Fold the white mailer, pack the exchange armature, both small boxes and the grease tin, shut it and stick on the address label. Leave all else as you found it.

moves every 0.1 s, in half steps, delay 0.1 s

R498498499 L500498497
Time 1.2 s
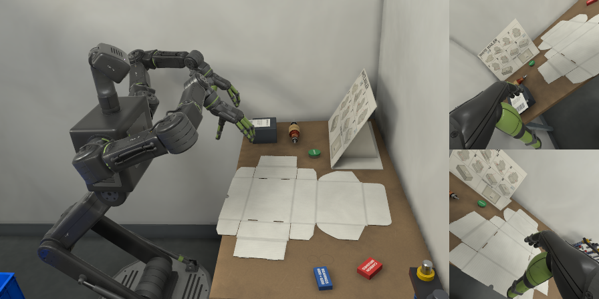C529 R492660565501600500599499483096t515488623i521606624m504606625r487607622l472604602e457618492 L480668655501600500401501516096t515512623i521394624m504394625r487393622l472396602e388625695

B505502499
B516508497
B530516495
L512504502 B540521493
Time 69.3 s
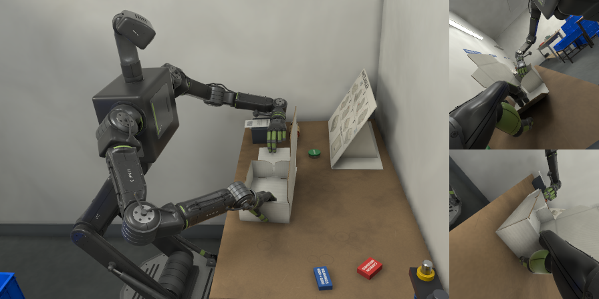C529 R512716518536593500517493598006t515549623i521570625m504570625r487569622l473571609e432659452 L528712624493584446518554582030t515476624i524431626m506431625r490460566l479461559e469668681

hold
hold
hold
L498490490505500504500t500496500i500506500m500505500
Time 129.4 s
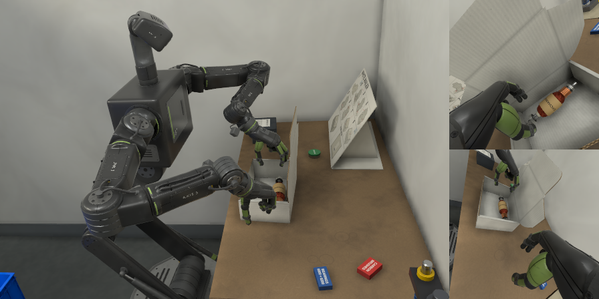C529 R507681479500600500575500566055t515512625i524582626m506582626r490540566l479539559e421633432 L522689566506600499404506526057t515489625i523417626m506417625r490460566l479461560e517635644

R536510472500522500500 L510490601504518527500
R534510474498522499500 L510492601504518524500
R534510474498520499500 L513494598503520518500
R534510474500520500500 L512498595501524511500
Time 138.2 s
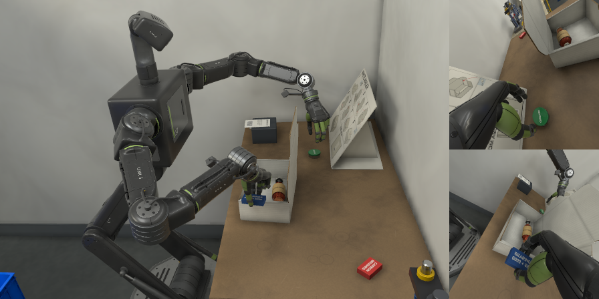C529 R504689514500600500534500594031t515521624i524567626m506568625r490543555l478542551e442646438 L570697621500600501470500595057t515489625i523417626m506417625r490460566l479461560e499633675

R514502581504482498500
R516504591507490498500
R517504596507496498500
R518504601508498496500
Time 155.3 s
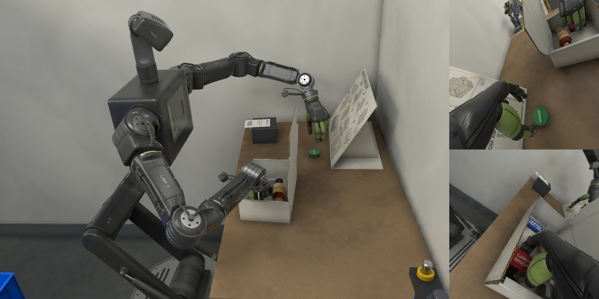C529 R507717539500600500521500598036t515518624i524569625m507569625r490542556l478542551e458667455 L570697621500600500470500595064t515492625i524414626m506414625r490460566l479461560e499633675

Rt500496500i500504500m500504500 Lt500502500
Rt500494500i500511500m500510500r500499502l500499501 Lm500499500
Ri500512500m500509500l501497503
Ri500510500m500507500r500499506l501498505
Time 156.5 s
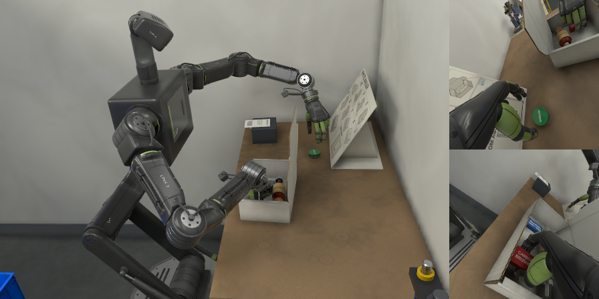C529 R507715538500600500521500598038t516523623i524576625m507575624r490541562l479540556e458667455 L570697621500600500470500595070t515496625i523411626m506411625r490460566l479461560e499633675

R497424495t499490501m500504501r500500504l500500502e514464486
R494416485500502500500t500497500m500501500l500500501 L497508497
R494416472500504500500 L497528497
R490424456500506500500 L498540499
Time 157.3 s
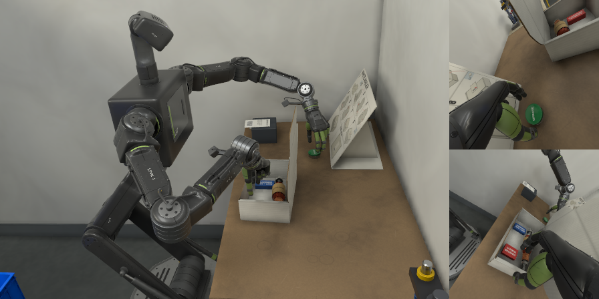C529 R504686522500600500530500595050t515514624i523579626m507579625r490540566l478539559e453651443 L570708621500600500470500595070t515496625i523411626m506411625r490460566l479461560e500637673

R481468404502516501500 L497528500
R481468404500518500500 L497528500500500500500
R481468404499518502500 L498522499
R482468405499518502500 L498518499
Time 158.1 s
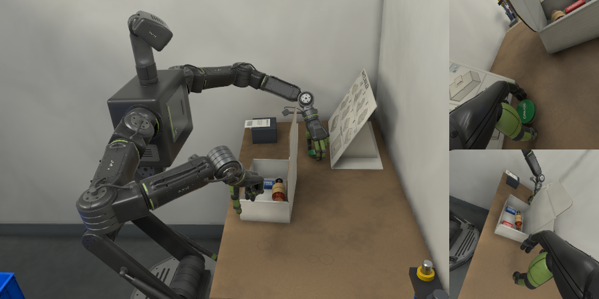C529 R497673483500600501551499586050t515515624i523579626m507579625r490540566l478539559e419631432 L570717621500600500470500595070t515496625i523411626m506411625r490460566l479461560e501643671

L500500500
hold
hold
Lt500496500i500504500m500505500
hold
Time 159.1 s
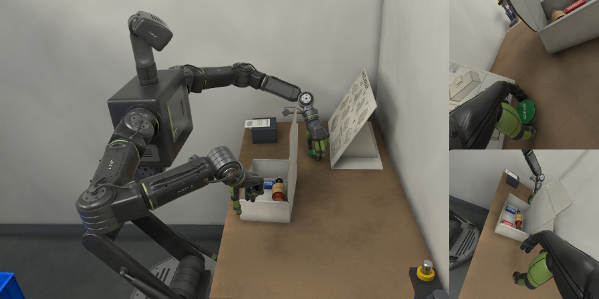C529 R497673483500600500551500586050t515515624i523579626m507579625r490540566l478539559e418631432 L570717621500600500470500595060t515491625i523417626m507416625r490460566l479461560e501643670

Lt500496500i500505500m500505500
Lt500496500i500505500m500505500
Lt500496500i500505500m500505500
Lt500496500i500506500m500505500
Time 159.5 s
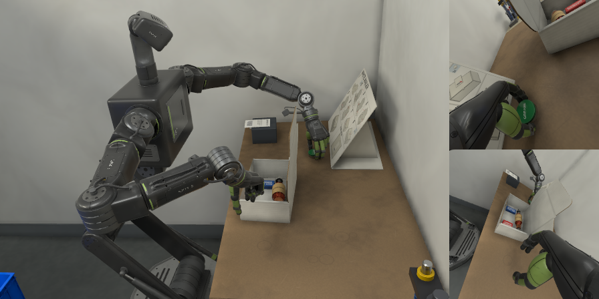C529 R497673483500600500551500586050t515515624i523579626m507579625r490540566l478539559e418631432 L570717621500600500470500595050t515487625i523423626m507422625r490460566l479461560e501643670

Lt500496500i500506500m500505500
Lt500495500i500507500m500505500
Lt500498499i500503499m500501499
Lt501493499i500504499m500502499r500500498l500500499
Lt501487498i499506498m499504498r500500497l500500497
Lt501486498i499507498m499506498l501500497
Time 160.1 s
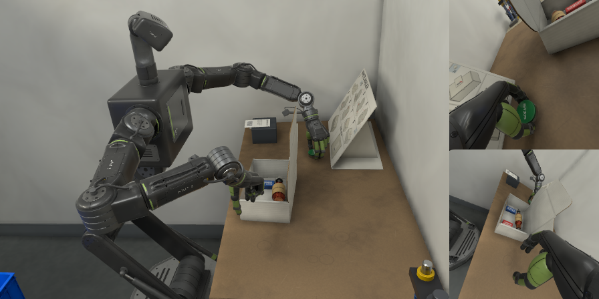C529 R497673483500600500551500586050t515515624i523579626m507579625r490540566l478539559e418631432 L570717621500600500470500595043t515485624i524426626m507427625r490460566l479461560e501643670

Lt501486498i499509498m500507498r500500497
Lm500506499r500500497l501499497
hold
Li499508499r500500497l500500498
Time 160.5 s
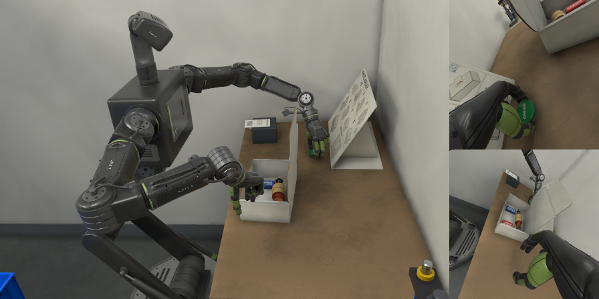C529 R497673483500600500551500586050t515515624i523579626m507579625r490540566l478539559e418631432 L570717621500600500470500595041t515483624i524427625m506427625r491460562l479461556e501643670

L497494500r500500497l500500498
L497476500e501482506
L497450500
L493430502500502500500r499499498l500499498
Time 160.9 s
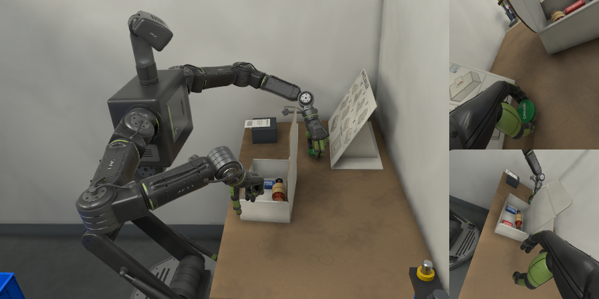C529 R497673483500600500551500586050t515515624i523579626m507579625r490540566l478539559e418631432 L570716621500600500470500595041t515483624i524427625m506427625r491460559l479460553e501641671

L483422502
L469420506500504500500
L455424507500508500500t500487498r500498499l500499499
L435438506500512500500
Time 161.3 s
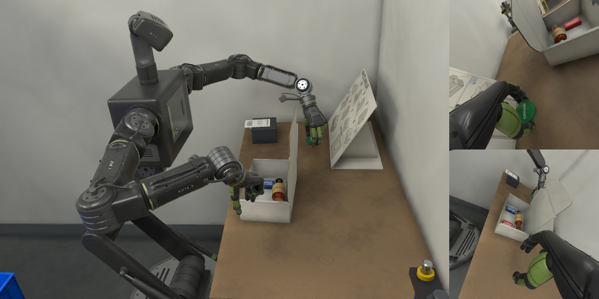C529 R497673483500600500551500586050t515515624i523579626m507579625r490540566l478539559e418631432 L567700622500600500472500596041t515483624i524427625m506427625r490459557l479459551e497634677

L418454505499516502500e454476540
L409470500499518502500
L404482491500518500500
L405490477500520500500
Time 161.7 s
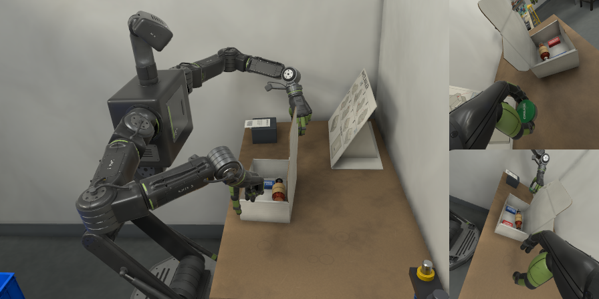C529 R497673483500600500551500586050t515515624i523579626m507579625r490540566l478539559e418631432 L551690622501600500482500598041t514483624i524427625m506427625r490458556l478458551e486629685

L410492462499520502500
L424494445500522503500
L436496430500524503500
L448498418499526502500e540498476
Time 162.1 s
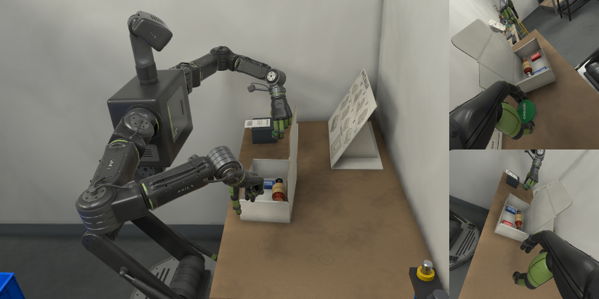C529 R497673483500600500551500586050t515515624i523579626m507579625r490540566l478539559e419631432 L532688614501600500497500600041t514483624i524427625m506427625r490458556l478458551e480629689

L459502412499524502500
L465504407500522500500
L465506404500518500500
L468504404498512499500
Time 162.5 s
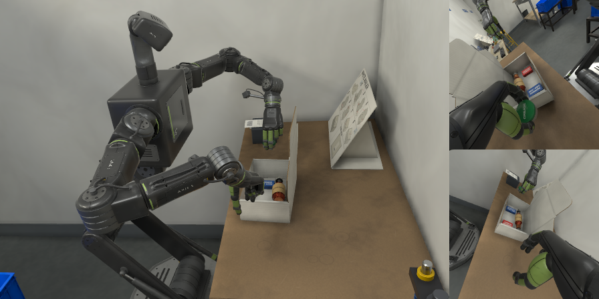C529 R497673483500600500551500586050t515515624i523579626m507579625r490540566l478539559e419631432 L522689595500600500516500599041t514483624i524427625m506427625r490458556l478458551e491630682

L468506404498506499500e559502440
L467508405
L466510410
L469520421
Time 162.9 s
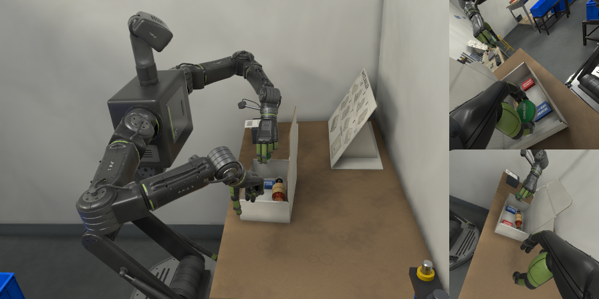C529 R497673483500600500551500586050t515515624i523579626m507579625r490540566l478539559e419632432 L516691573500600500521500598041t514483624i524427625m506427625r490458556l478458551e505631668

L473536432
L481554451
L488566467e516532456
L493572484t502487498m500506498r500499499e507534469
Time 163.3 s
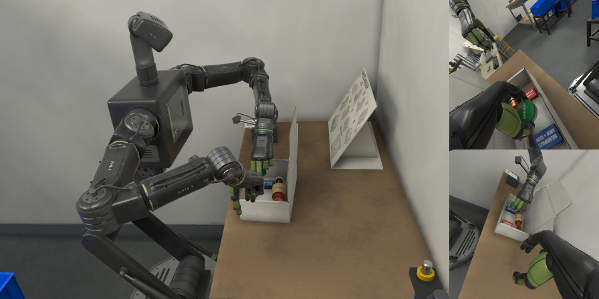C529 R497673483500600500551500586050t515515624i523579626m507579625r490540566l478539559e419632432 L511699558500600500521500598041t514483624i524427625m506427625r490458556l478458551e513636655

L497570495
L497558500
L499538502
L499520502
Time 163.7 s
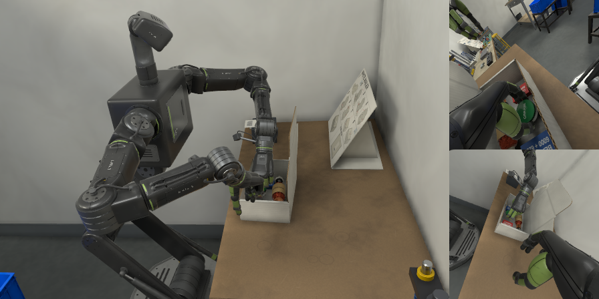C529 R497673483500600500551500586050t515515624i523579626m507579625r490540566l478539559e419631432 L510714555500600500521500598041t515484624i524427625m506427625r490457556l478458551e514643650

L500504503500500500500
hold
hold
L497498503
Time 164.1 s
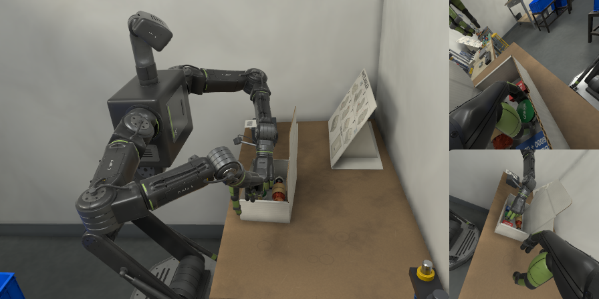C529 R497673483500600500551500586050t515515624i523579626m507579625r490540566l478539559e418631432 L510717555500600500522500598041t515484624i524427625m506428625r490457556l478458551e513645650

hold
Lt500493499i500504499m500503499
Lt499500500i500501500m500501500
Lt500502500i500498500m500498500
Lt500504500i500495500m500496500
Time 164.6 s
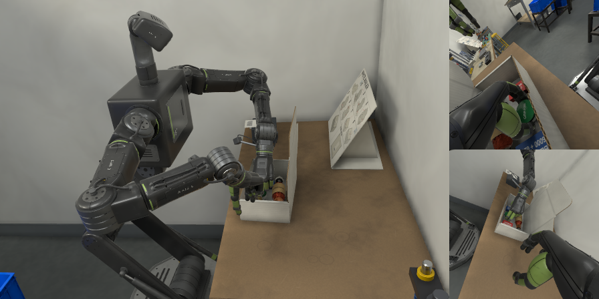C529 R497673483500600500551500586050t515515624i523579626m507579625r490540566l478539559e418631432 L510717555500600500522500598043t515485624i524427625m506427625r490457556l478458551e513645650

Lt501507500i500490500m500490500r500501502l500501501
Lt500506500m500490500r500502506l500502505
Lt500502500i500495500m500493500r500501504l500501504
Lt500499500i500499500m500498500r500503504l501502504
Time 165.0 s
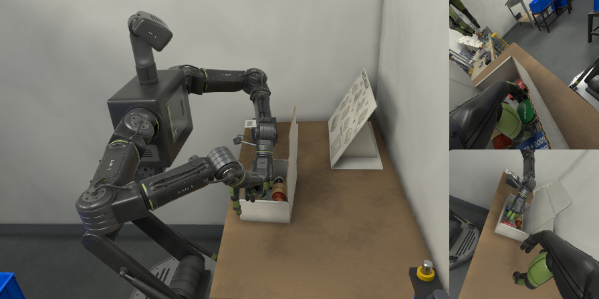C529 R497673483500600500551500586050t515515624i523579626m507579625r490540566l478539559e419631432 L510717555500600500521500598058t515491624i524418626m506419625r490458558l478459552e513645650

Lr500501505l501501504
Ll501501504
Lr500499503
Lr500500502
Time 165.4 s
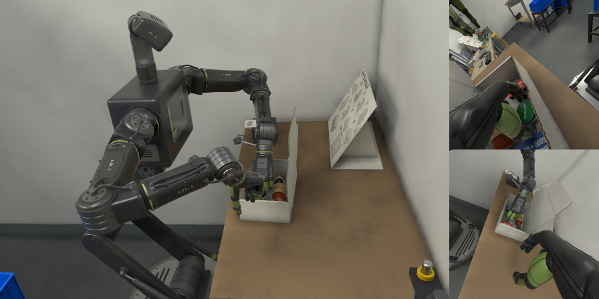C529 R497673483500600500551500586050t515515624i523579626m507579625r490540566l478539559e419631432 L510717555500600500521500598059t515490624i524417626m506416625r490460564l479461558e513645650

L499488502l500500501
L499466502
L500444503
L501428506
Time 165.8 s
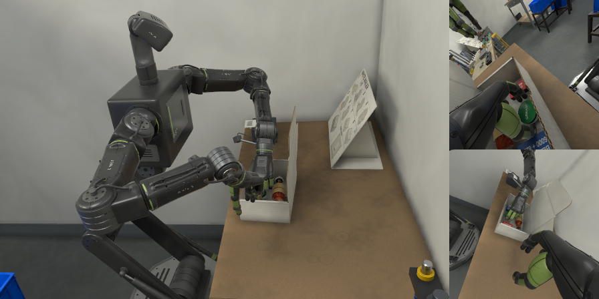C529 R497673483500600500551500586050t515515624i523579626m507579625r490540566l478539559e419631432 L510714555500600500521500598059t515490624i524417626m506416625r490460566l479461560e513643650

L503422513e500454518
L505418522500498500500e495450525
L508422535500494500500
L512434551500490500500
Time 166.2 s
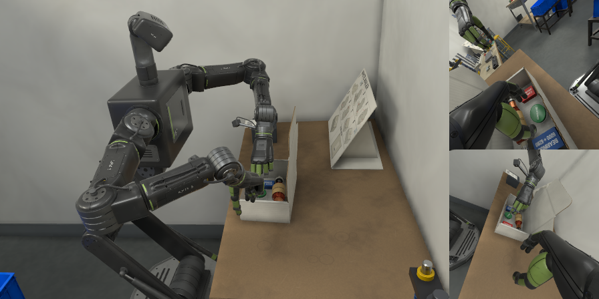C529 R497673483500600500551500586050t515515624i523579626m507579625r490540566l478539559e419631432 L511697558501600500521500598059t515490624i524417626m506416625r490460566l479461560e513634655

L518446566500488500500
L523456579500484500500
L527462584500480500500
L525466586502480501500
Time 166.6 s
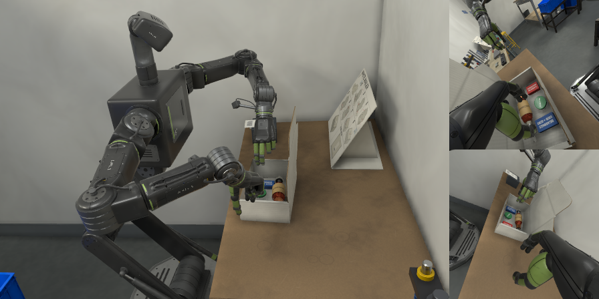C529 R497673483500600500551500586050t515515624i523579626m507579625r490540566l478539559e419631432 L515685571501600500511500599059t515490624i524417626m506416625r490460566l479461560e505628669

L526466588502480501500
L524466587500480500500e435486558
L525466586500480500500e433486551
L527466587500480500500
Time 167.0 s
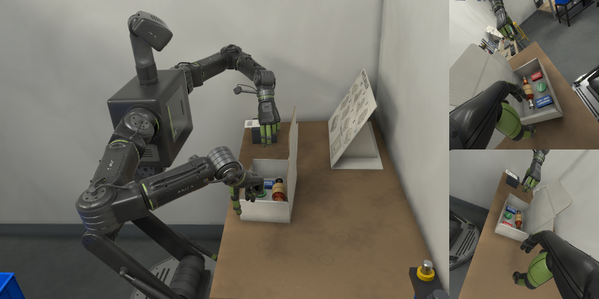C529 R497673483500600500551500586050t515515624i523579626m507579625r490540566l478539559e419631432 L520678590500600500496500600059t515490624i524417626m506416625r490460566l479461560e490626683

L519476568502484501500
L507488532
hold
L501498498
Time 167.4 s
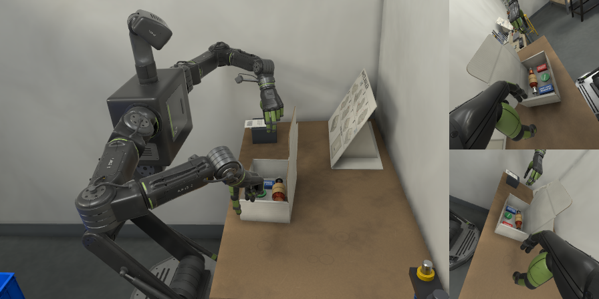C529 R497673484500600500551500586050t515515624i523579626m507579625r490540566l478539559e419631432 L524673604500600500485500599059t515490624i524417626m506416625r490460566l479461560e480624689

hold
hold
Re498500499 Le500514500
Re500500500 Le500524500
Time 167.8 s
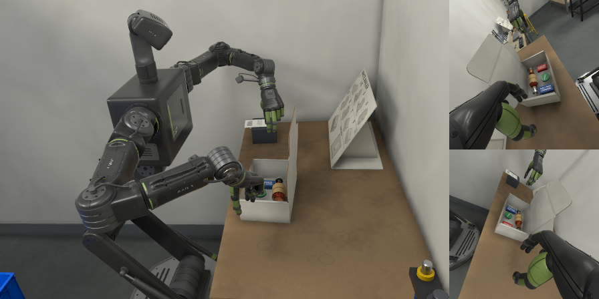C529 R497673483500600500551500586050t515515624i523579626m507579625r490540566l478539559e418631432 L524673604500600500485500599059t515490624i524417626m506416625r490460566l479461560e480624689

Le498528499
Le503522497
Re499504502 Le501524498
Le498530499
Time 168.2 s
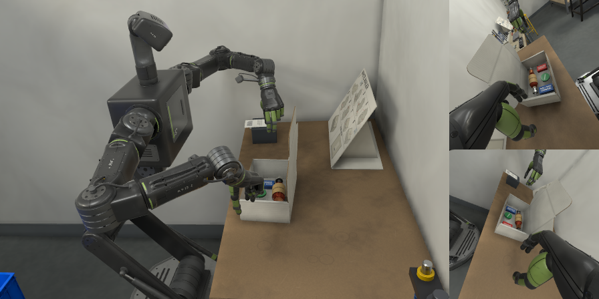C529 R497673483500600500551500586050t515515624i523579626m507579625r490540566l478539559e419631432 L524673604500600500485500599059t515490624i524417626m506416625r490460566l479461560e480630689

Le498530499
Le501530496
Le502532494
Le502530494
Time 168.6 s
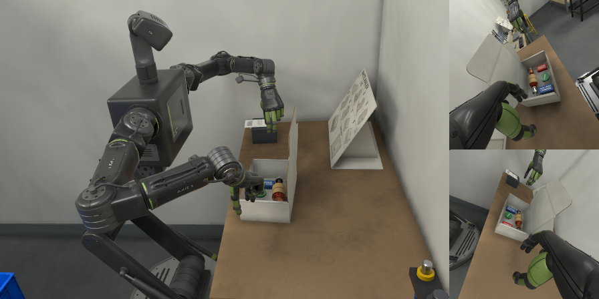C529 R497673483500600500551500586050t515515624i523579626m507579625r490540566l478539559e418631432 L524673604500600500485500599059t515490624i524417626m506416625r490460566l479461560e480636688

Le502538491
Le503544487
Le503550484
L500498500e505552481
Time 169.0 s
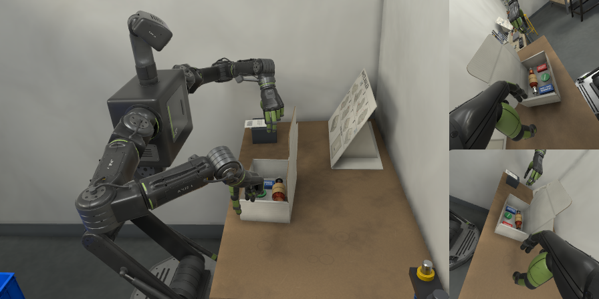C529 R497673483500600500551500586050t515515624i523579626m507579625r490540566l478539559e419631432 L524673604500600500485500599059t515490624i524417626m506416625r490460566l479461560e481644686

Le506556477
L498498499501500498500e507562469
Le506566461
L499498502e507566457
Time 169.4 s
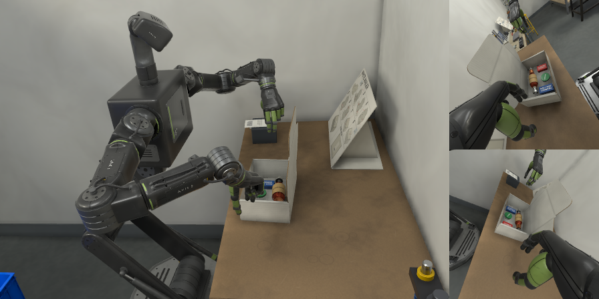C529 R497673483500600500551500586050t515515624i523579626m507579625r490540566l478539559e419631432 L524673604500600500485500599059t515490624i524417626m506416625r490460566l479461560e482656681

Le508560455
hold
hold
hold
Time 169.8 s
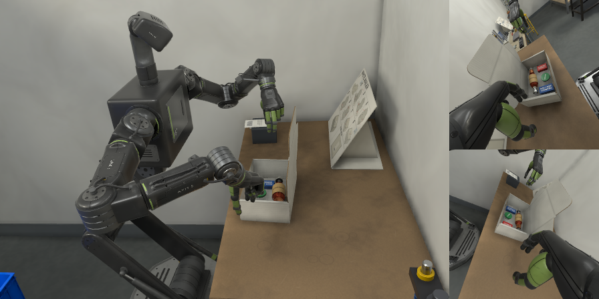C529 R497673483500600500551500586050t515515624i523579626m507579625r490540566l478539559e419631432 L524673604500600500484500599059t515490624i524417626m506416625r490460566l479461560e483668673

hold
hold
Re499510502
Re503520503
R499498502e503526503
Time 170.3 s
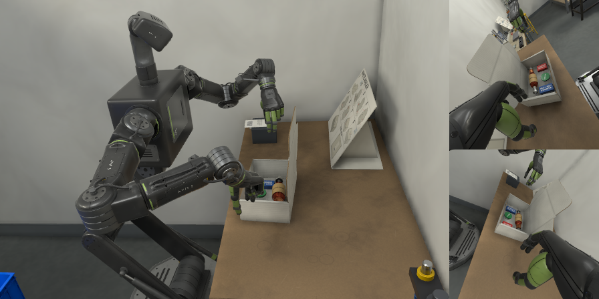C529 R497673483500600500551500586050t515515624i523579626m507579625r490540566l478539559e419632432 L524673604500600500485500599059t515490624i524417626m506416625r490460566l479461560e483667673

Re503528503
Re505530504
Re508538506
R499498502498500499500e508546509
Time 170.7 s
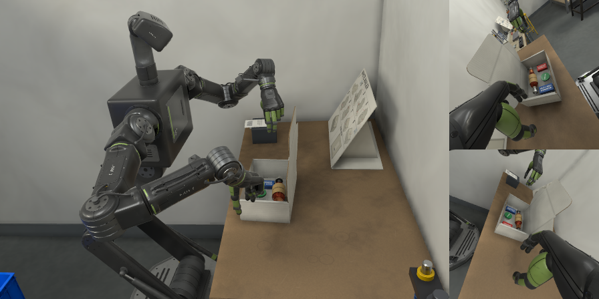C529 R497673483500600501551500586050t515515624i523579626m507579625r490540566l478539559e419638433 L524673604500600500485500599059t515490624i524417626m506416625r490460566l479461560e483667673

R499498502e513554513
Re517560517
R500498500e519568521
Re527572527
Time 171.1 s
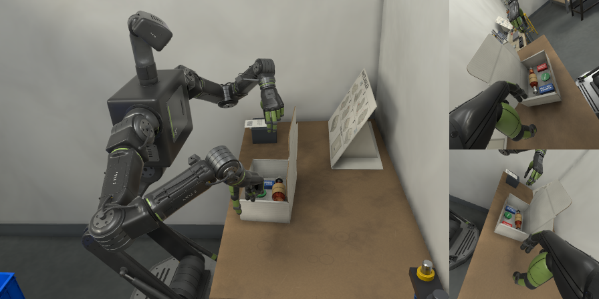C529 R497673483500600500552500586050t515515624i523579626m507579625r490540566l478539559e422649436 L524673604500600500485500599059t515490624i524417626m506416625r490460566l479461560e483667673

Re532574534
Re535570539
Re527548530 Le501506496
hold
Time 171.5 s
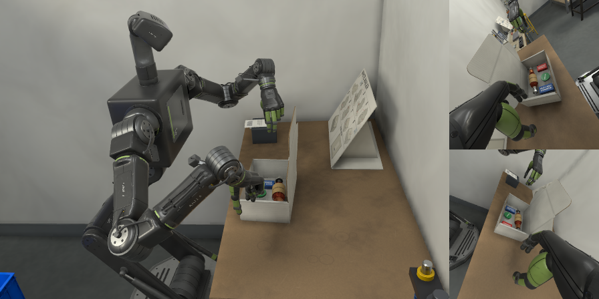C529 R497673483500600501552499586050t515515624i523579626m507579625r490540566l478539559e428665443 L524673604500600500485500599059t515490624i524417626m506416625r490460566l479461560e483667673

hold
hold
hold
B498500500
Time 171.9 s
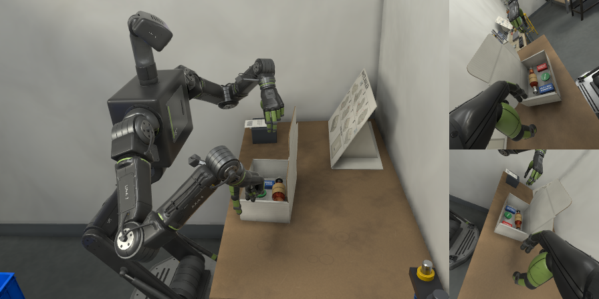C529 R497673483500600500552500586050t515515624i523579626m507579625r490540566l478539559e429667444 L524673604500600500485500599059t515490624i524417626m506416625r490460566l479461560e483668673

B489502499
B476506498
B463510497
B452512497
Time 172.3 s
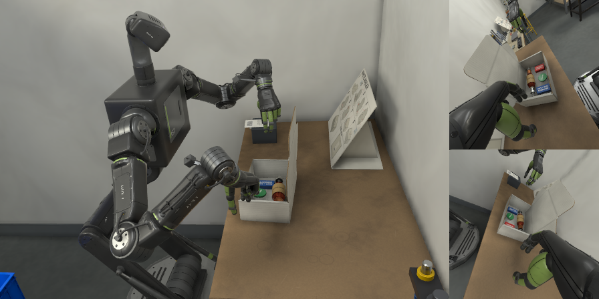C529 R492674485499600501552500585050t515515624i523579626m507579625r490540566l478539559e424667446 L519673605500600501485499599059t515490624i524417626m506416625r490460566l479461560e479668675

B444513496
B441514496
B442514495
B447513496
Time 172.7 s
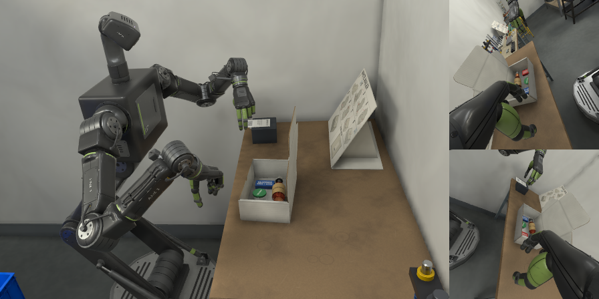C529 R466673496500600500553500585050t515515624i523579626m507579625r490540566l478539559e401667456 L495672616500600500486500599059t515490624i524417626m506416625r490460566l479461560e458668684

B456510497
B467508498
B480505498
hold
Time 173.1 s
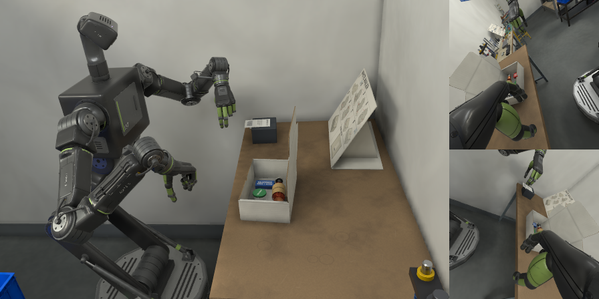C529 R449673503500600500554500584050t515515624i523579626m507579625r490540566l478539559e382667465 L479672623501600500487500599059t515490624i524417626m506416625r490460566l479461560e441668692

hold
hold
hold
hold
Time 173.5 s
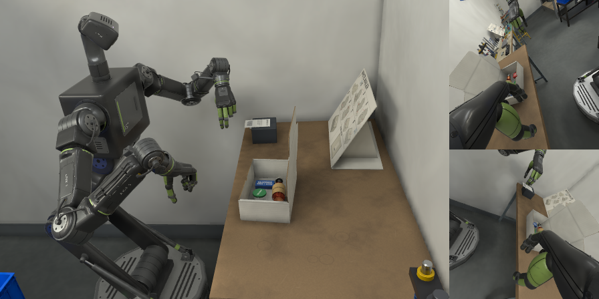C529 R450673503500600500554500584050t515515624i523579626m507579625r490540566l478539559e380667466 L480673622500600500487500599059t515490624i524417626m506416625r490460566l479461560e440668693

hold
hold
hold
hold
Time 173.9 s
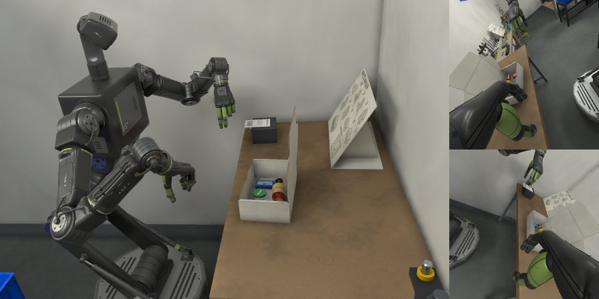C529 R449673503500600500554500584050t515515624i523579626m507579625r490540566l478539559e380667466 L479673623500600500487500599059t515490624i524417626m506416625r490460566l479461560e440668693

hold
R518496494510512500500t500505500i500495500m500495500 L518496500492488506500t500491500i500508500m500508500
R539494488520522504500 L540496499483478512500t500497500i500501500m500501500
R547496484525526505500t500505500i500495500m500495500 L548496498480474515500t500492500i500503500m500503500r500500498l500499499
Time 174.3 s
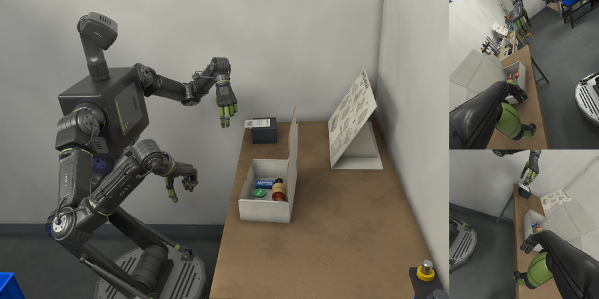C529 R452673502499600505559496581045t515517624i523577626m507576625r490540566l478539559e380668466 L482672623497600496481503598051t515486624i524421626m506420625r490460566l479461560e440668693

R548496482525526505500t500501500i500499500m500499500 L548496498480474515500t500496500i500505500m500505500r499500500l500499500
R547496484524528502500t500505499i500497499m500497499r500500499l501500499 L547496500479474513500i500505500m500505500
R545496486524528502500t500501500i500498500m500499500r500500499l501500500 L546496501479472513500t500497500i500506500m500505500r500500501l500500501
R543496486523526503500t500505499i500496499m500497499r500500499l500500499 L544494500481472513500t500499500i500502500m500501500l500501500
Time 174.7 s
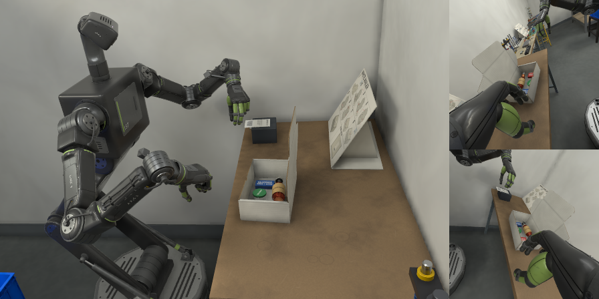C529 R463672500499597525574484566036t515521624i523572625m507573625r490540566l479539559e385670468 L493672622488597479462515591042t515481624i524425626m506425625r490460566l478460560e440671690

R544494484523526503500t500501500i500499500m500499500r500500501l500500501 L545496498481474513500t500494499i500504499m500503499r500500499l501500499
R545496486524526502500t500499500i500501500m500501500 L547496497479474513500t500499500i500502500m500501500r500499500l501500500
R545496486524526502500t500498501m500501501 L545496498479474513500t500494499i500504499m500503499r500500499l500500499
R544496484523528503500 L544496500481472513500t500499500i500501500m500500501r500500501l500501500
